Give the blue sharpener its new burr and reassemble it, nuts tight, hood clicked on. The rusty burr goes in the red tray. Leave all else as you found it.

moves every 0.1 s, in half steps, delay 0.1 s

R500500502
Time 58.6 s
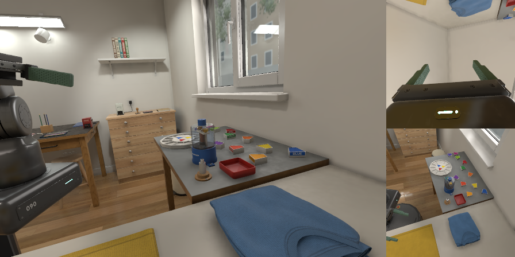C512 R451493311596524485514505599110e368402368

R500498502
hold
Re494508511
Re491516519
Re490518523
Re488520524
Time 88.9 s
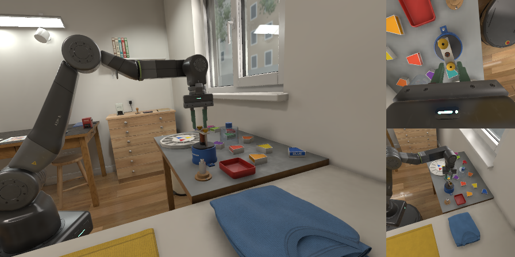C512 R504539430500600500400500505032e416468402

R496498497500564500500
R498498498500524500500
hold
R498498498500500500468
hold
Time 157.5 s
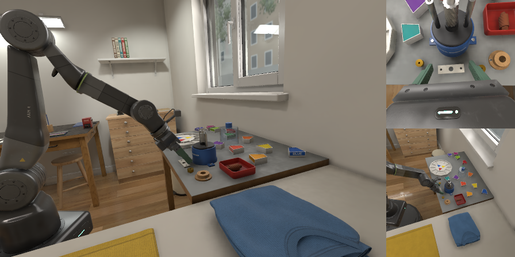C512 R487567418551583523541500409090e391455389

R498514498
R498508500
hold
hold
R500498498500500500460
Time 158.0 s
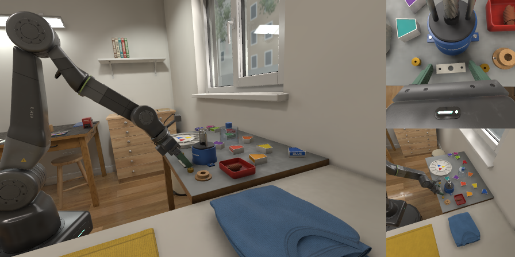C512 R487569418551583523541500409090e393456390

R500498498500500500460
R498498500500500500460
hold
R498500500500500500460
R500500498500500500490
R500500498500500500490
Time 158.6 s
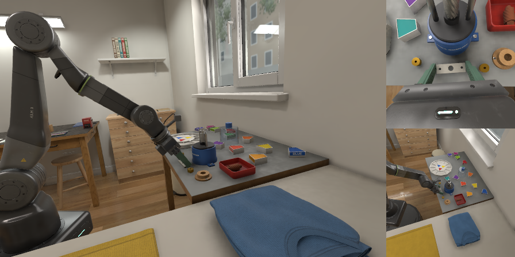C512 R487569418551583523541500409073e393456390

R500500500500500500490
hold
hold
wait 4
R498482498
R500458498
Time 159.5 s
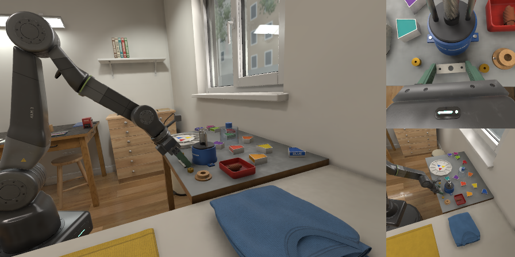C512 R487569417551583523541500409073e392455389

R502430500
R504412501500502500500
R510396502500504500500
R519392505500506500500
R535400510500506500500
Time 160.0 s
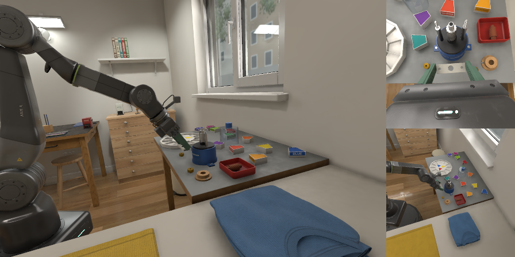C512 R489546418552583522539500408073e380452384

R550416516500504500500
R564452521500504500500
R567488521
R554510517500502498500
R535516510
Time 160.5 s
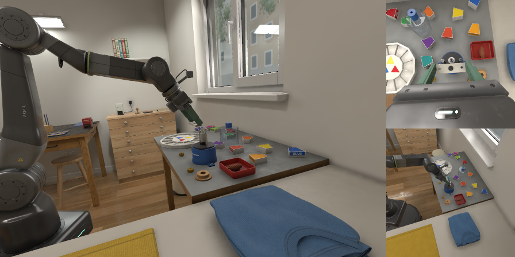C512 R504533423552583520536500407073e390455388

R515510505
hold
hold
hold
R498500498
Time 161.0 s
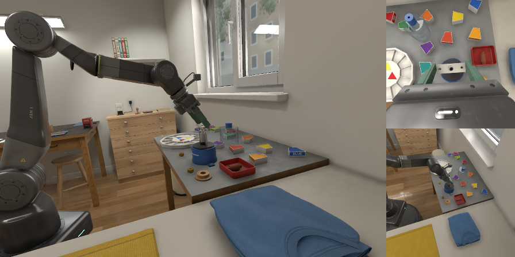C512 R508535424553583520536500407073e392456389

R498504498
R498508498
R498508500
R498508500
R498510500
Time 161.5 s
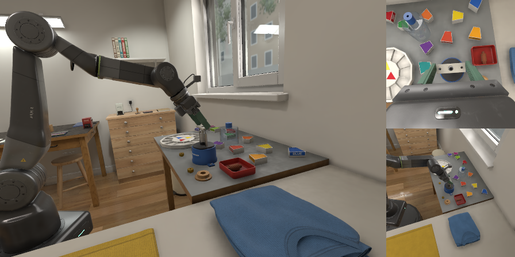C512 R508536424553583520536500407073e393456389

R498510498
R498510498
R498510500
R498510500
R498508500
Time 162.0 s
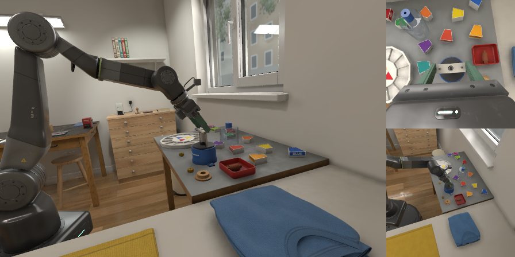C512 R507540424553583520536500407073e394456390

R498504498
hold
hold
R498502498500500500517
hold
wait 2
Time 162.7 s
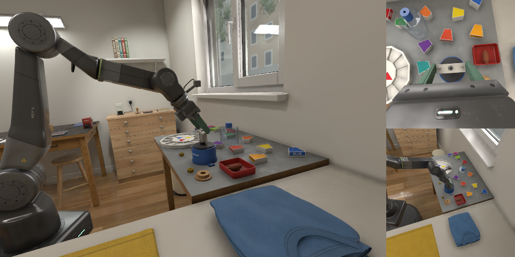C512 R507540424553582520536500407073e394456390

hold
hold
R498498500
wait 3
R498482500
R496464501500500502500
R482458509495496503500
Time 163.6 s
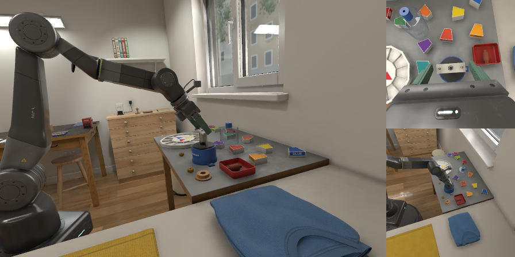C512 R507538424553583520536500407090e393456389

R468464521491490507460
R448478534482476513460
R432494546472464522460
R426522547469458527500
R430548541471454530472
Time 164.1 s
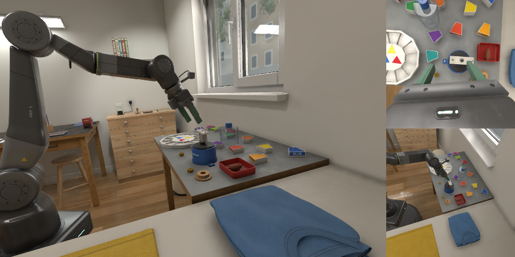C512 R495533432538591515555491417058e390455392

R444570531472452532500
R458582522476452533500
R472588512481454531500
R481582503486460526500
R488562500493476517500
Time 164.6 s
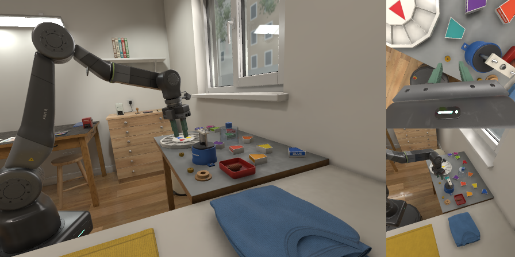C512 R483554439506600502587496451041e402462403

R494540499497490508500
R496520497499496504500
hold
hold
hold
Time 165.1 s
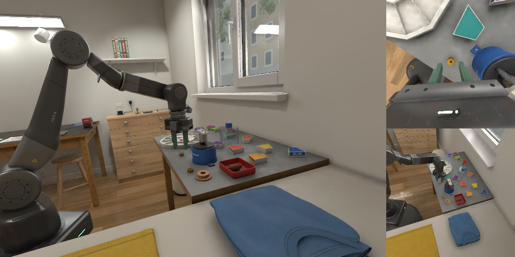C512 R482562439499600500591501458041e406463405

hold
R500510500500500498500
R500522500
R498526498
R498522498
R498518498
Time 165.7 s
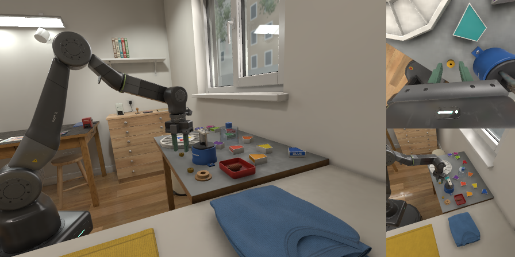C512 R482566439500600500591500458041e407465406

R498516500
hold
hold
R498498498500500500460
hold
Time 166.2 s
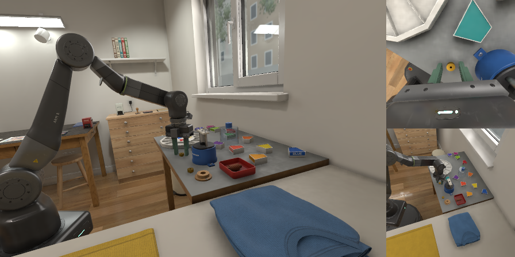C512 R482569439500600500591500458041e408465407

hold
hold
hold
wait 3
R498476498500496500500
R498452498500488500500
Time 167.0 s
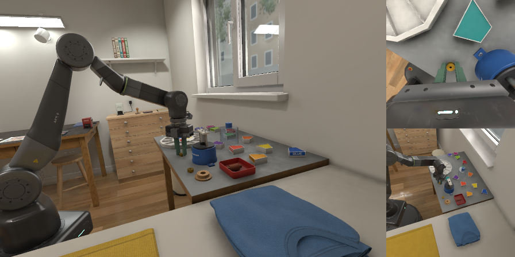C512 R482569439500600500591500459021e407465406

R500426498500460498500
R503408496500428500500
R505400497500410500500
R507402493500402500500
R514402490500400500500
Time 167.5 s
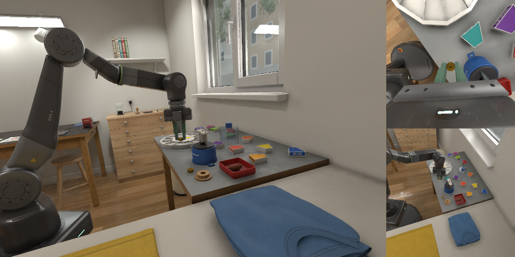C512 R483544439500600500597500524021e402461401

R524406488500400500500
R539424482500402500500
R553448474500406500500
R564492470500412500500
R564528470500420498500
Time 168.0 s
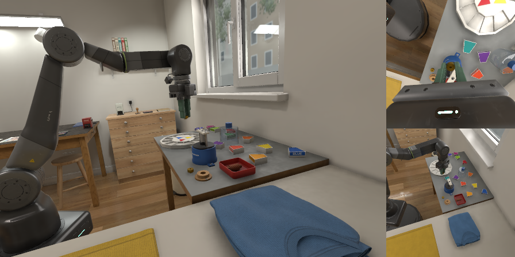C512 R493527434500600500549500587021e409464401

R549542476500446498500
R531534483500474498500
R513518492500490500500
hold
hold
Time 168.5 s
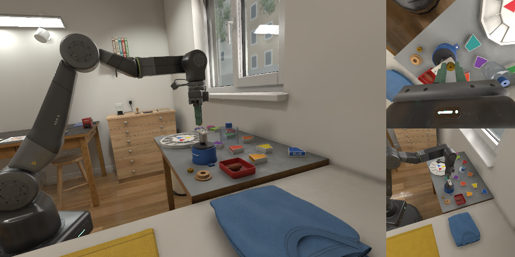C512 R503535430500600500516500599021e415467402

hold
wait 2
R496502497
R496506497
R498506498
R498506498
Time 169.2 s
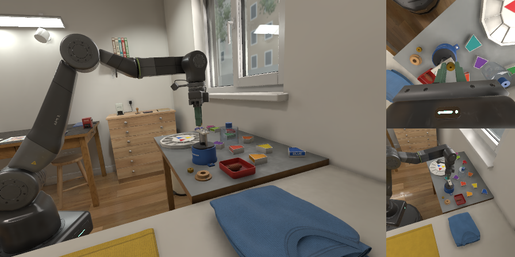C512 R503536430500600500516500599021e415467402

R496508497
R496506499
R498506500
R498506498
R498504498
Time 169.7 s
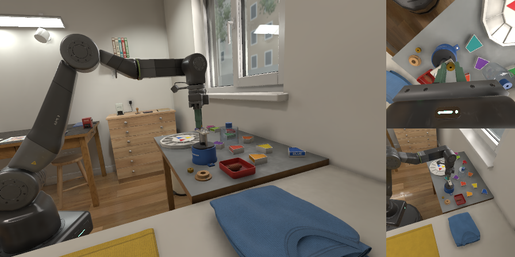C512 R503539430500600500516500599021e415468402

hold
hold
R498502500500548500500
R498502500500594500500
R498502500500610500500
R498502500500610500500
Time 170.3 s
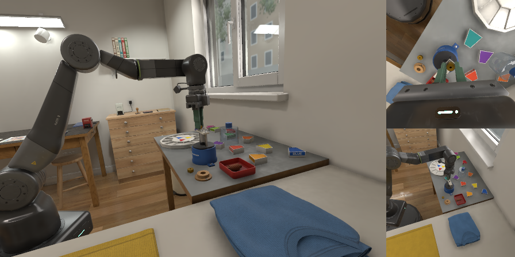C512 R503539430500600500557500582021e415468402

R498502500500610500500
R498502500500612500500
R500502500500612500500
R500502498500612500500
R498502498500612500500
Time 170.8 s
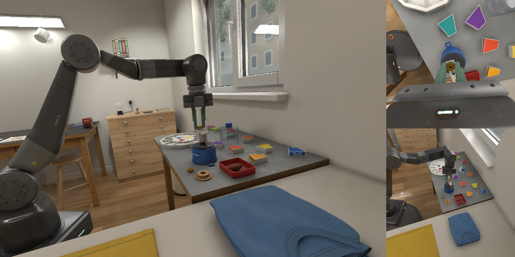C512 R503539430500600500598500482021e416468402

R498502498500612500500
R498502498500610500500
R498502498500610500500
R498502498500612500500
R498502498500612500500
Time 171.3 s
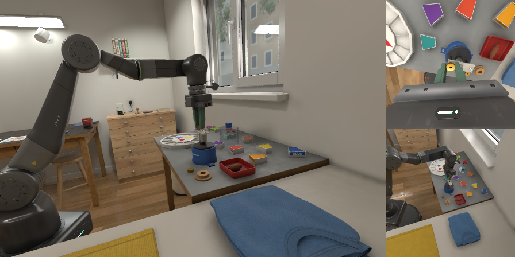C512 R504539430500600500544500410021e416468402

R498502498500612500500
R498502498500612500500
R498502498500612500500
R496502497500612500500
R496502497500612500500
